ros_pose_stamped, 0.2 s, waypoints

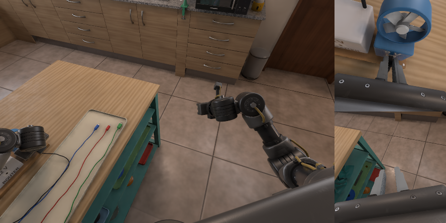R 571 -319 142, 70 -7 -71, -9 -100 0, 22. L 603 453 62, 37 51 -78, 81 -58 1, 11. Camera 125 -20 712, 62 -17 -77, -27 -96 0
right_pose: {position: {x: 0.5709, y: -0.3187, z: 0.1423}, orientation: {x: 0.925, y: -0.042, z: 0.378, w: 0.019}}
right_gripper: {position: 0.0218}
left_pose: {position: {x: 0.6034, y: 0.4530, z: 0.0623}, orientation: {x: -0.837, y: -0.433, z: -0.300, w: 0.150}}
left_gripper: {position: 0.0107}

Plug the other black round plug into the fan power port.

right_pose: {position: {x: 0.5707, y: -0.3197, z: 0.1422}, orientation: {x: 0.925, y: -0.042, z: 0.378, w: 0.019}}
left_pose: {position: {x: 0.6030, y: 0.4510, z: 0.0621}, orientation: {x: -0.837, y: -0.433, z: -0.298, w: 0.151}}
left_gripper: {position: 0.0003}
